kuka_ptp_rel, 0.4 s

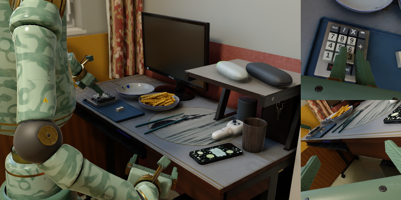R joints -13 37 -13 73 -57 75 -136, 317 -267 47, 50 86 -10, 82 -51 -27, 110. L joints 27 76 -86 121 1 -65 -50, 329 395 65, 64 18 -75, 26 -97 -1, 15. Torso joints 387. Base. Camera -30 -1086 579, 36 87 -35, 92 -38 -1

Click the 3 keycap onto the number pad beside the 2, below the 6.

L: PTP_REL {A1 -0.23, A2 -0.06, A3 0.00, A4 -0.45, A5 -0.45, A6 0.53, A7 0.48}
L: GRIP(0.0)
